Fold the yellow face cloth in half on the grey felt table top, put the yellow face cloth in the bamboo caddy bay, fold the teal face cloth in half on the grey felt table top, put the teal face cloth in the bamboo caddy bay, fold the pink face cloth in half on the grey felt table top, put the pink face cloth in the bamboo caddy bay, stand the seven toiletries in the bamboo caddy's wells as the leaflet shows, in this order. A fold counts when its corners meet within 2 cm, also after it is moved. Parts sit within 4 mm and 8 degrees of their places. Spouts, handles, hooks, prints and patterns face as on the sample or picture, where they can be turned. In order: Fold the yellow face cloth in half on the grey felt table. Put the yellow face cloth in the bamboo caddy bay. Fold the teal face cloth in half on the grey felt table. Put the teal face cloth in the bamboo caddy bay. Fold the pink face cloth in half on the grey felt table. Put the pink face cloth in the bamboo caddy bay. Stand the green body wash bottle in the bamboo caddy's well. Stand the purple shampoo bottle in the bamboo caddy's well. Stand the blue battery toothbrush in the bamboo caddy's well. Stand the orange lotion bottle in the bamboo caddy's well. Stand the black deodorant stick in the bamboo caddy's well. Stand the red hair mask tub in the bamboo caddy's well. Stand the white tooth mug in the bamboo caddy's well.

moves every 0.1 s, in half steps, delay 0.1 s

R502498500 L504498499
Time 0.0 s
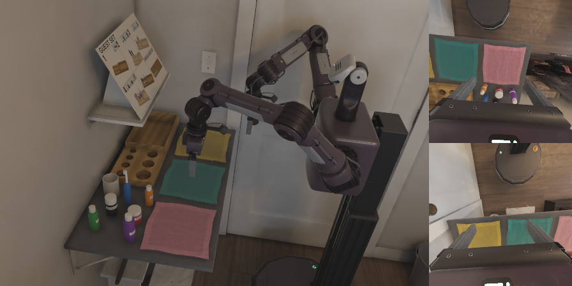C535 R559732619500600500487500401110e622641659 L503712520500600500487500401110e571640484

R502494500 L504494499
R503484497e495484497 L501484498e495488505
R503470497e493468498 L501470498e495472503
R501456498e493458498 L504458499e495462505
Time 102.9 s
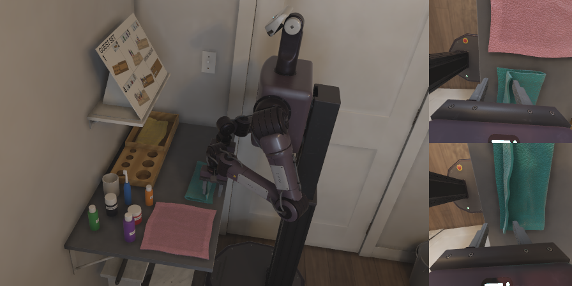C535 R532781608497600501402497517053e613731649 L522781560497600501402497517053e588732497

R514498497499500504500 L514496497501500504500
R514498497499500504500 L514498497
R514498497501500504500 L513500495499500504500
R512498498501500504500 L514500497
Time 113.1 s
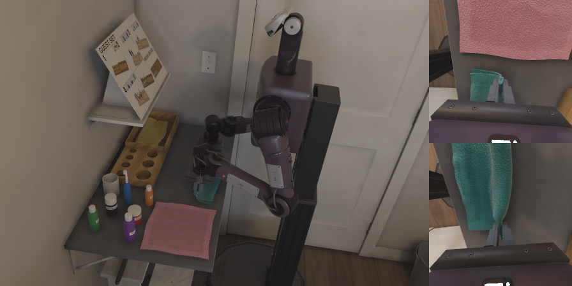C535 R516781614492600503401492512007e604736644 L506780561492600503401491512007e582736505

R492462507506490519500 L494464508508490518500
R489464510506488519500 L495462510509488520500
R487466511506490519500 L493464511509490520500
R487468511506490517500 L494468513508490518500
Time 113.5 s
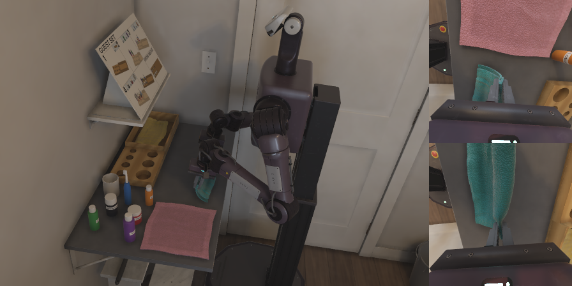C535 R513773616478597507403477504007e604733654 L505772563477597508403477504007e578734493

R486470513506490517500 L494472513508490516500
R482470517504492518500 L492472515507492515500
R480472517503492516500 L489472518507492515500
R479474520505492515500 L488474521507492515500
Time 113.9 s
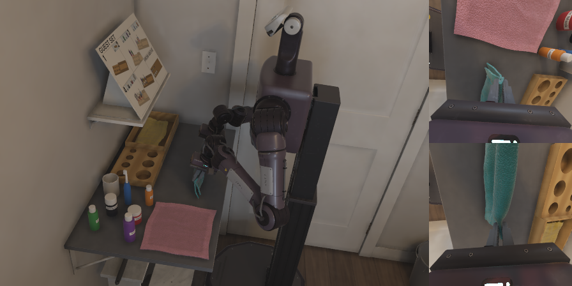C535 R509766619466594508406466497007e604730660 L503766566465593511406466496007e566731483

R476476523505492515500 L488476521507492515500
R474478524505492513500 L486478522506492513500
R476480523504494511500 L486480522506494513500
R476482523504494511500 L489482523506494511500
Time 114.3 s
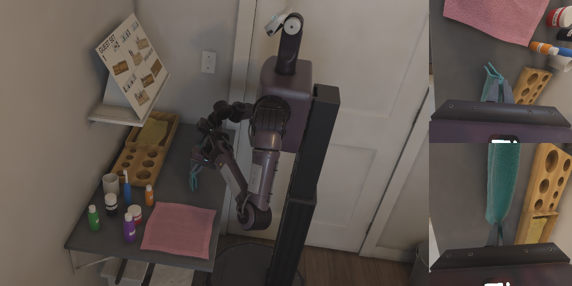C535 R503762624456590509410457490007e606729661 L499761571456589513411457489007e550728479

R476484523504496511500 L488486521503494509500
R476486523503496509500 L489488523503496509500
R476488523503496509500 L487488523505496509500
R475490521503496509500 L486488522504496507500
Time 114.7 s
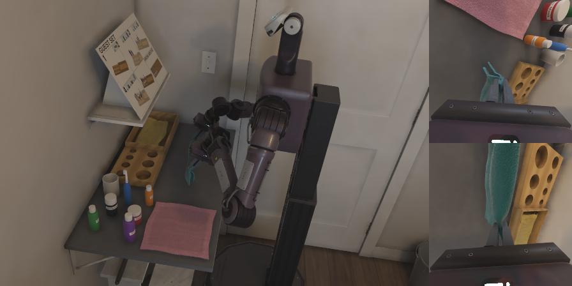C535 R498759630450586509414451487007e608731656 L496759576449585514414451484007e538726481

R474488522503496509500 L488488521503496508500
R476488523503496508500 L488488521503496509500
R476490523503496508500 L486490522504496507500
R474492524503496508500 L487492523504496505500
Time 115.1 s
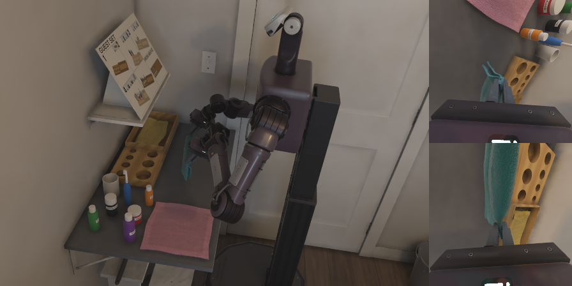C535 R492757635445583509417447483007e608734646 L493756581444582514417447480007e530725485

R474492524503496508500 L487492523503496508500
R474492524 L487492523503496508500
R474494524501498504500 L487494523
R475496521501498504500 L488496521501498504500
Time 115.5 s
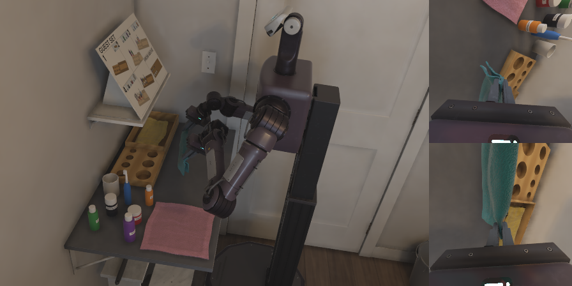C535 R485756640442581509419444481007e604737634 L490755587441579514420444478007e524724490

R480494517 L491496516
R487496513501500504500 L495498510
R492498509 L498498507
L499498503
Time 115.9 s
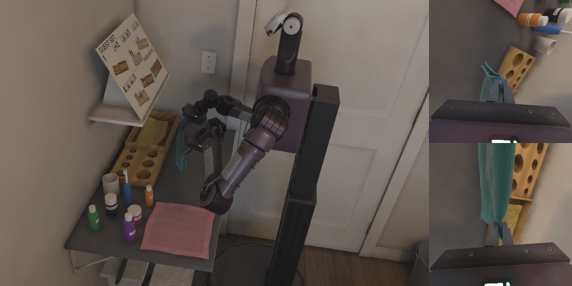C535 R482755643440580509420443480007e601738630 L488755590440579514421444477007e522724493

hold
hold
hold
hold
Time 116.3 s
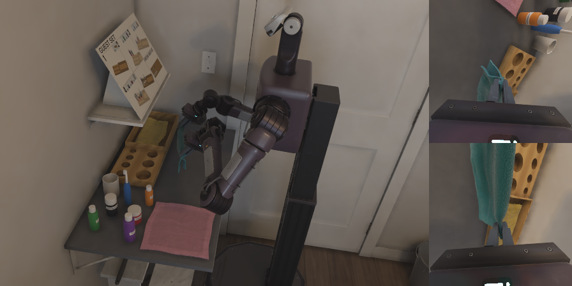C535 R482755643440580509420443480007e601738630 L488755590440579514421444477007e522724493

hold
R502498499
hold
hold
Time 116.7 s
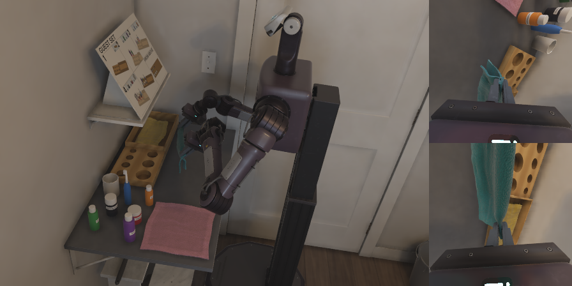C535 R482755643440580509420443480007e601738630 L488755590440579514421444477007e523724493

hold
hold
hold
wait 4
B502497494
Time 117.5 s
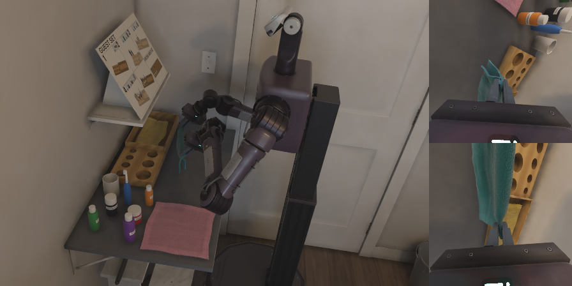C535 R482755643440580509420443480007e601738630 L488755590440579514421443477007e522724493

B507488480
R501500502500498500500 B512476463
B516467449
L502500514 B518464443
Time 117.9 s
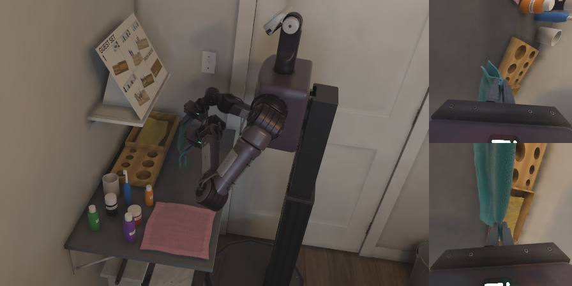C535 R486755657442580514419443485007e603738637 L487755604441579519419444483007e513724511

B517466445
B514472456
B508483472
B502494490
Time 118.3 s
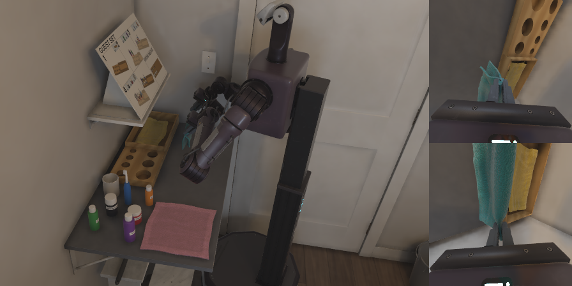C535 R497756691444580521418443498007e610738649 L490755637444579527418443496007e501724535

hold
hold
R498500501500502500500
hold
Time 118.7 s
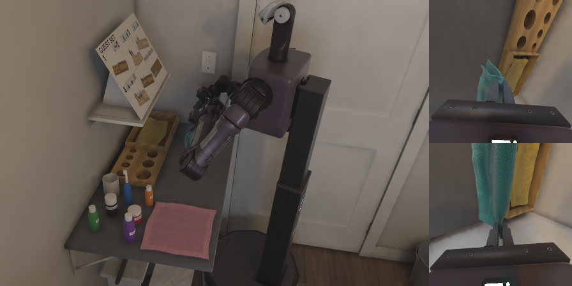C535 R498755689444580523418443498007e610738649 L491755636445578528418443496007e502724534

hold
hold
hold
hold
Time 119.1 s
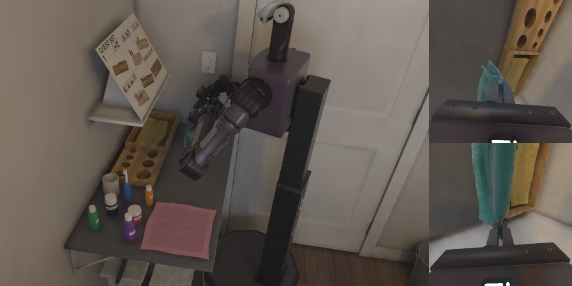C535 R498755690444580523418443499007e610738649 L491755637445578528418443496007e502724535

hold
hold
hold
hold
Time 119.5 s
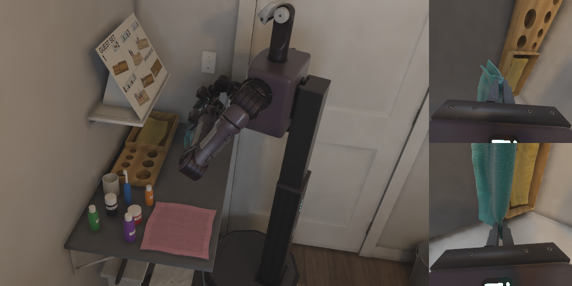C535 R498755690444580523418443499007e610738649 L491755637445578528418443496007e502724535

hold
R497496499 L497496499
R493492500500500504500 L493492500499500503500
R488488503502500506500 L488490503500500504500
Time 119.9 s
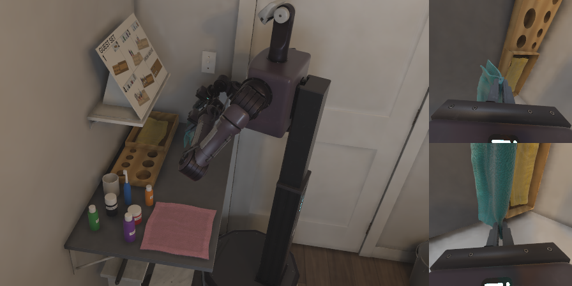C535 R497754690443579523419442499007e609738649 L490754637444578528418443496007e502724535

R482486505502500506500 L482486505502500506500
R477484505502500506500 L474484504500498507500
R473482506503500508500 L472484504500498507500
R473482506503500508500 L473484506501500509500
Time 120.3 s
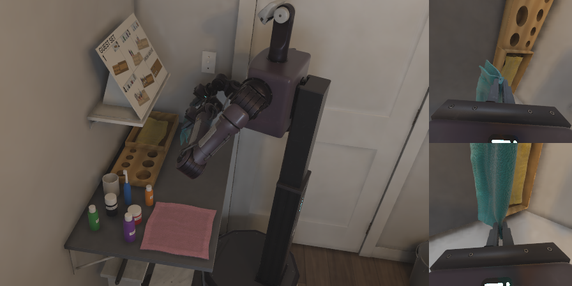C535 R491751692440576524421438497007e606739651 L484751638440575527421439495007e499723536

R473484506501500509500 L473484506501500509500
R473488506501500509500 L472488504500498507500
R472490504502500506500 L469488503500498507500
R472492504502498506500 L472492504
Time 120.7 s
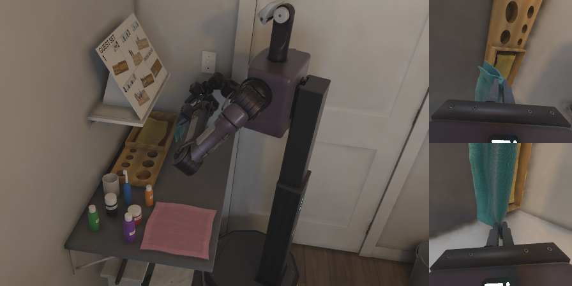C535 R485749693436573524424435497007e601740653 L478749640436572527424435494007e496720537

R472492504502498506500 L470494505500500504500
R471494502502500506500 L470496505499500506500
R469496503502500506500 L468496502500498507500
R467498504 L469496503499498506500
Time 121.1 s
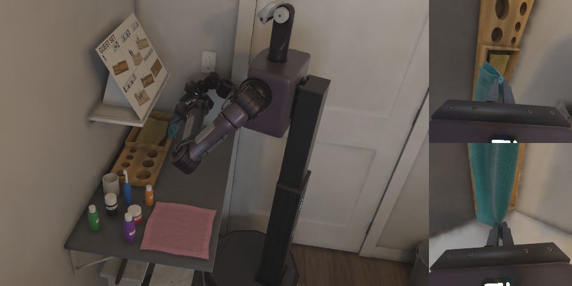C535 R478748694433570525427432495007e596740655 L470748641433570526427432494007e494718538

R469496503500498504500 L467496504499500506500
R469496503 L469498503499500506500
R471496502500500504500 L469496500498498504500
R473498503500500504500 L472498501
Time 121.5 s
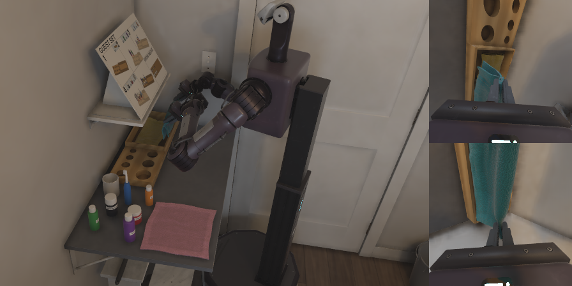C535 R470748695431569524429430495007e590740657 L463748642431568525429430494007e492717539

R476500503 L476500503498500501500
R475506502500500500500 L476506503
R475514502498500497500 L478514502496502498500
R481522503496502493500e472496515 L481524500496502493500
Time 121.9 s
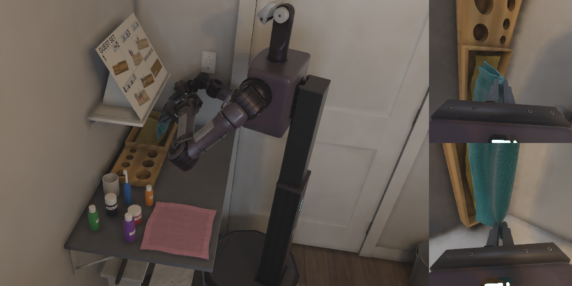C535 R464750696432569524428431495007e585739658 L457750643432569524428431496007e493718540

R488528500496502490500e477496517 L487530501496502490500
R496530500496502490500 L496530500497502492500
R500530500497502492500 L502530499497502492500
R503532498496502490500 L503530498496502490500
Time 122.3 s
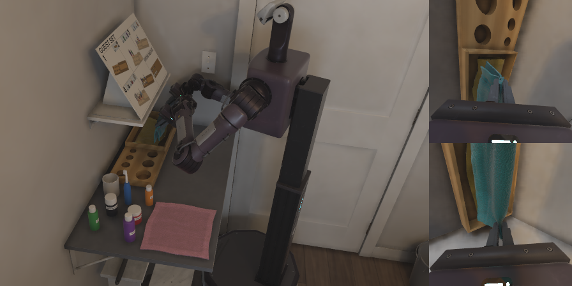C535 R462757696438575523423436498007e581739661 L455757643438575523423436498007e498722541

R503532498496502490500 L503532498495502489500
R500530500496502490500 L500530500496502490500
R496528500496502490500 L496528500497502492500
R488526500496502490500 L488526500497502492500
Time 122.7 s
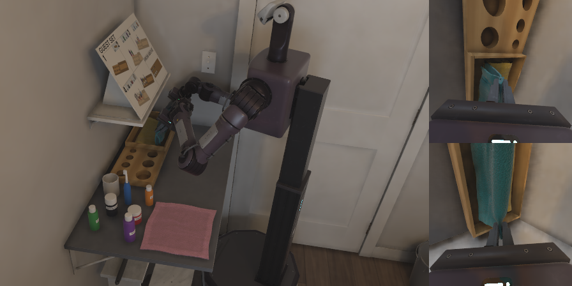C535 R462764696444580521418442501007e579738661 L455764643444580522419442501007e502726543

R484524501497502492500 L482526502497502492500
R481522503497502492500 L481522503497502492500
R479522501497502492500 L479522501497502492500
R479522501497502492500 L481522503497502492500
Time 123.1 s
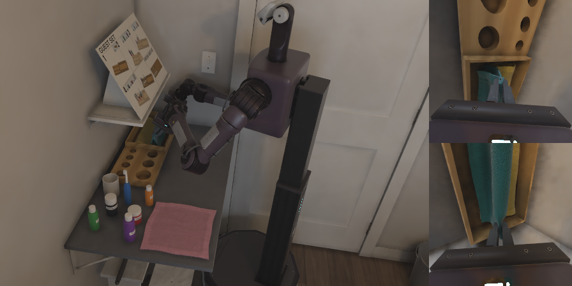C535 R457769697449584520415447503007e572736663 L450769644449583521415447503007e503727547

R479520501497502492500 L482520502496502490500
R481518503497502492500 L479518501497502492500
R481518503497502492500 L479520501497502492500
R479518501497500492500 L479518501497500492500
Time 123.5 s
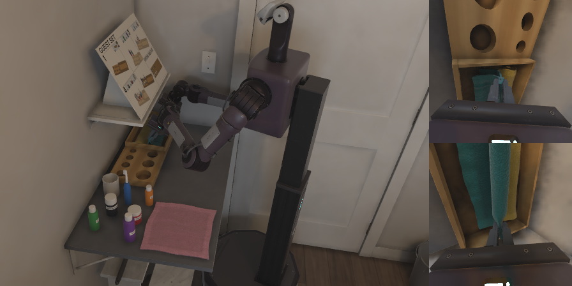C535 R452774698454587519412453505007e565734664 L445774644454587519412453505007e504728552

R479516501497500492500 L478516502497500492500
R478514502497502492500 L476514503497502492500
R478514502497502492500 L478514502497502492500
R479512501496500493500 L481512503497502492500
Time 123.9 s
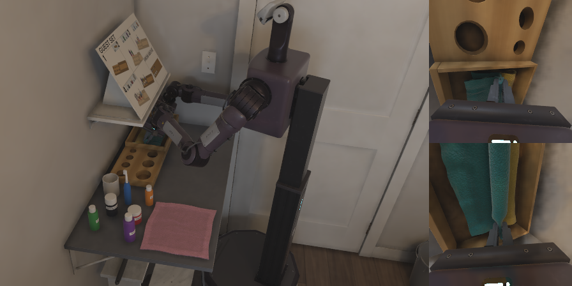C535 R447778698460590518410458507007e557729665 L439778645460590518410458507007e503727557

R484508501497500495500 L484508501497500495500
R491504501 L490504499498500497500
R496502500501502497500 L494500499
L497500499
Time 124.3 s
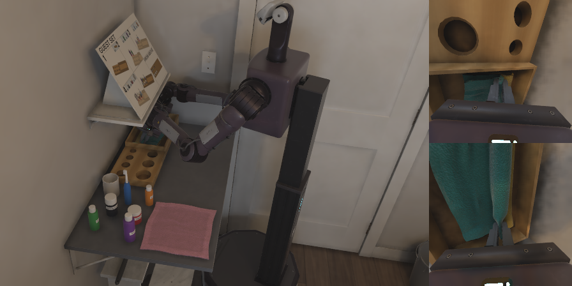C535 R444780699462591517408461508007e553726666 L436780645462591516408461508007e502726560

R502498499499500498500
R502498499
hold
hold
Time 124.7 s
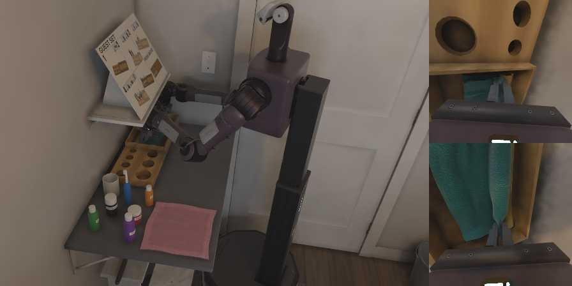C535 R443780699463591516408461508007e552726666 L436780646462591517408461508007e501725560

hold
R502500499 L503502498
R502504499500500500509 L503506498499500498509
R502504499
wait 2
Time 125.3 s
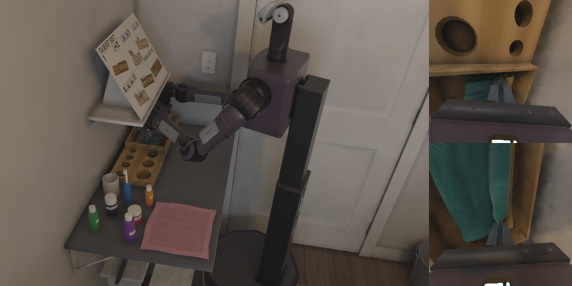C535 R443781699463591516408461508008e552726666 L436781645463591516408461508011e501725560

hold
hold
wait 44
R503498501500500500507 L502498499501500502507
R500496500 L497496499
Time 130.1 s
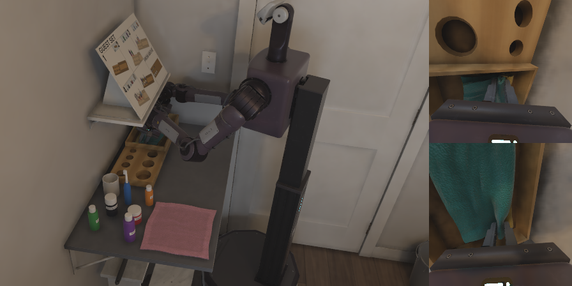C535 R443781699463591516408461508016e552726666 L436781645463591516408461508016e501725560

R496494500500500500515 L494496499500500500514
R493494500 L493494500
R494496499500500500507 L493496500500500500515
R494496499 L496496500
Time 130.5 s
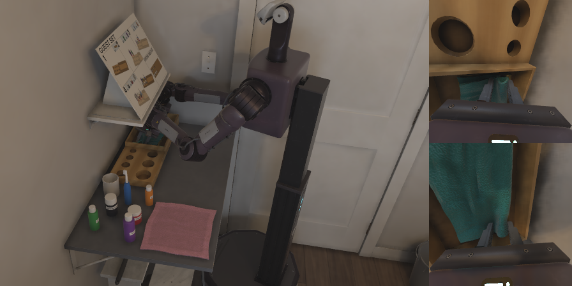C535 R442780699463592516408462508037e550724666 L435780645463591516408461508036e501725561

R494494499501500502507 L496494500500500500507
R494494499 L494494499
R496496500500500500500 L494496499
R496496500 L493496500
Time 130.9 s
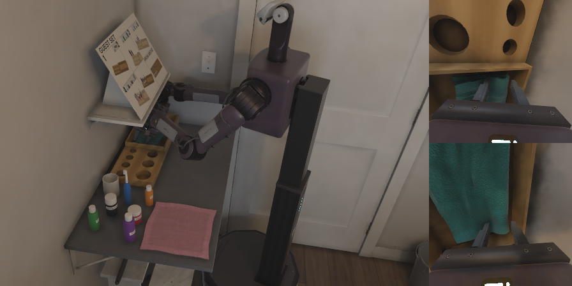C535 R440780699463591517408461508045e548723666 L433780646463591516408461508045e500724562

R496496500 L494496499
R497496499 L497496499
R502496499
hold
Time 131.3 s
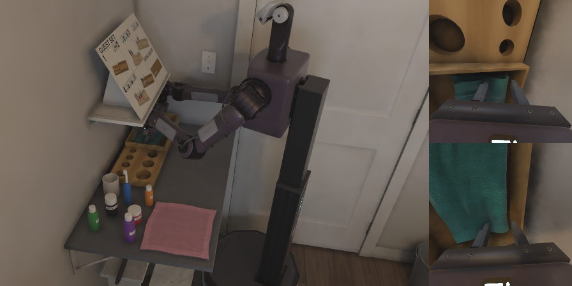C535 R439779699463591516408461508045e547723667 L432779646463591516408461508045e500723562

hold
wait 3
R504498500
hold
hold
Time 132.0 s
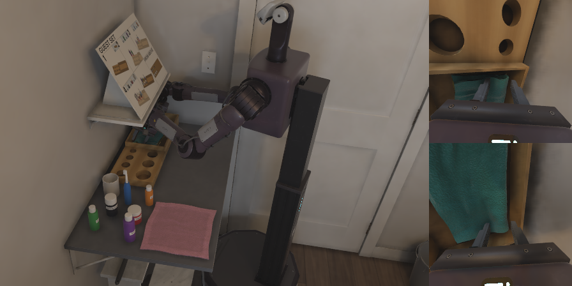C535 R439779699463591516408461508045e548723667 L432779646463591516408461508045e500723562

hold
R504492500 L504492500
R504484500 L504486500
R506478498501500502500 L507478500499500503500
R511474498 L513474501
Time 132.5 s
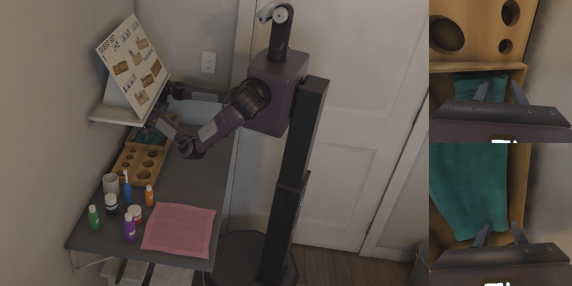C535 R439777699463591517408461508045e549723666 L432777646462591516408461508045e500724562

R515474498499500503500 L514474500
R517478496 L517478501498500501500
R520488494 L522488500497500502500
R523494495 L525494503
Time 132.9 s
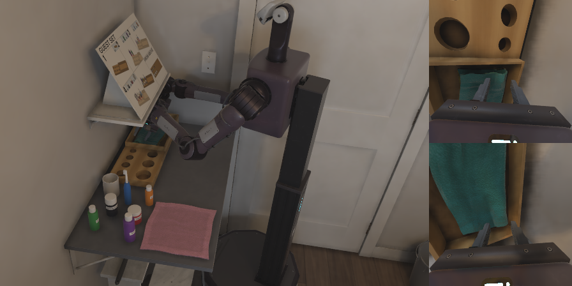C535 R442772698461591516409460508045e552726666 L435772646461591515409460508045e501725562

R528498496 L527498502498500501500
R532498494 L532498501497500499500
R530498495 L532498501496500500500
R526498496 L527496502
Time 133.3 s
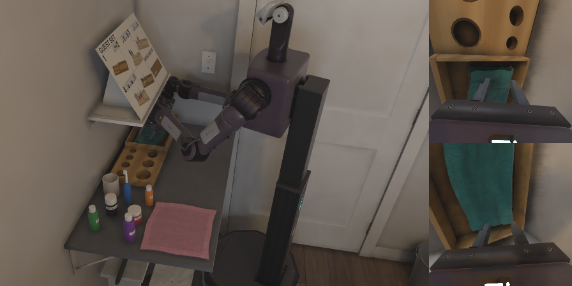C535 R448772697461591516409460508045e558730665 L441772647461591513409460509045e504727562

R521498496 L522500500
R515498498 L516500499
hold
R503500498
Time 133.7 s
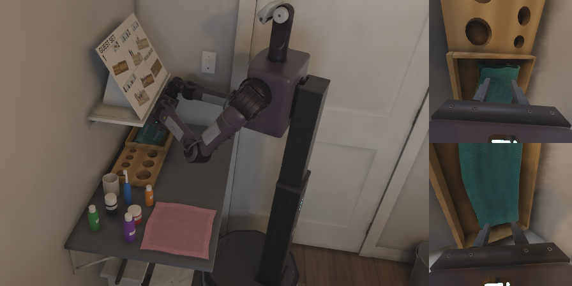C535 R452772697461591516409460508045e561731664 L445772647460591513409459509045e505728561

hold
R502498499
hold
hold
hold
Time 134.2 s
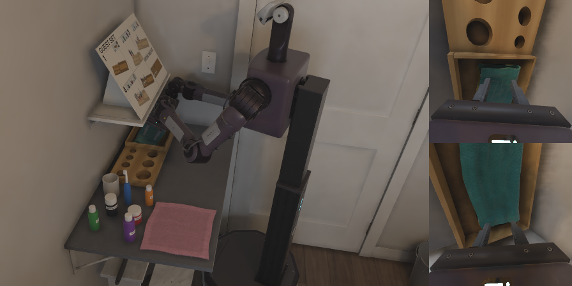C535 R452772697461591516409460508045e561731664 L445772647460591513409459509045e505728561

L503498501
hold
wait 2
R502500499 L502500496497500499500
R502502499 L501502494
